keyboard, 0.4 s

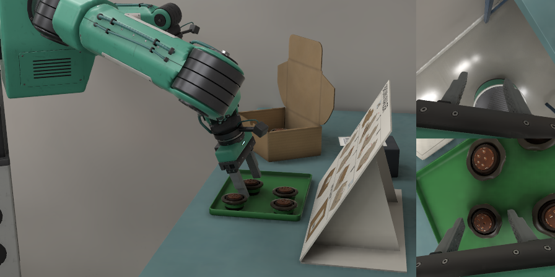R 86 566 1522, 34 93 12, -40 26 -88, 73. L -93 449 2128, 17 98 9, 47 0 -88, 60. Base. Camera 1475, -1 29 96, 100 2 0

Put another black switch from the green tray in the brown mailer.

R> f1 w1 x29
